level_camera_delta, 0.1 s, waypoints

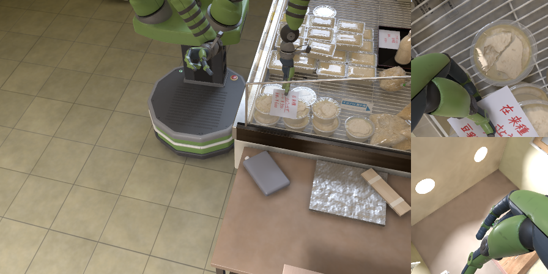R -77 1094 1166, 22 -9 -97, -86 -49 -15, 29, tips 16 9 146, 15 72 143, 6 35 80. L 264 1388 1315, -17 53 -83, -11 -85 -52, 12, tips 16 -19 147, 15 -59 144, 6 -35 80. Camera 2183, -5 79 62, 100 6 0

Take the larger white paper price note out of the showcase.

R500501500500500500498t499500500m500499501 L499500496500501500490t499493500i500508500m500501500
